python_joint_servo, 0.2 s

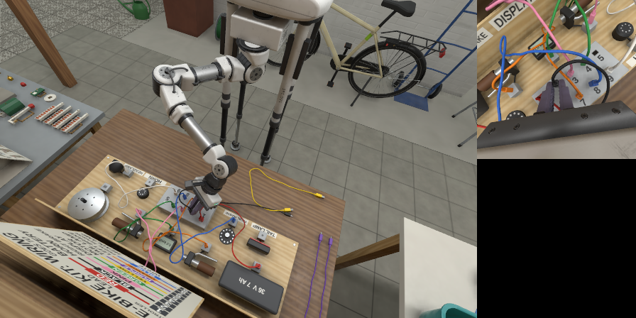R joints 38 98 -103 107 -121 83 -76, 818 48 892, 50 -30 -81, -49 -87 2, 11. Torso joints 641. Base. Camera 1041 255 1658, -54 -16 -83, -41 91 9
arm.servo_j([0.667, 1.715, -1.802, 1.872, -2.115, 1.442, -1.328])
arm.gripper.move(0.011)
torso.move(0.641)
base.move(0.000, 0.000, 0.000)

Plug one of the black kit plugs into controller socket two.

arm.servo_j([0.666, 1.715, -1.802, 1.872, -2.115, 1.442, -1.326])
arm.gripper.move(0.000)
